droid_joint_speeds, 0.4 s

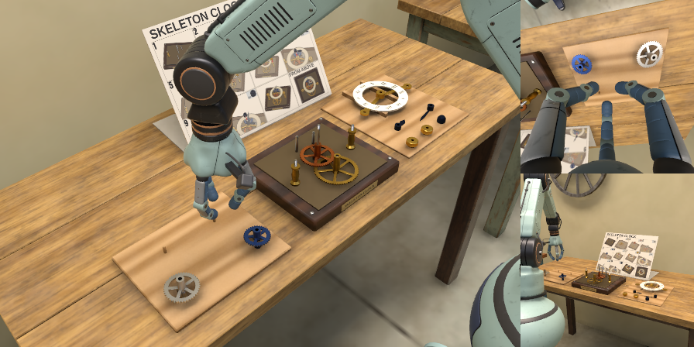R joints -16 25 99 -4 46 -17, 472 140 146, 2 0 -100, 82 58 2, 29, tips 0 -23 147, 19 11 147, -20 11 147. Torso joints 249. Base. Camera 60 620 758, 42 -62 -66, -84 -54 -3

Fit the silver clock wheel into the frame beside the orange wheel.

[-0.32, 0.33, -0.33, -0.05, 0.05, 0.38, 0.80, 0.000, 0.000, 0.000, 0.000, 0.000, 0.000, 0.000, 0.000, 0.000, 0.000, 0.000, 0.000, 0.000]
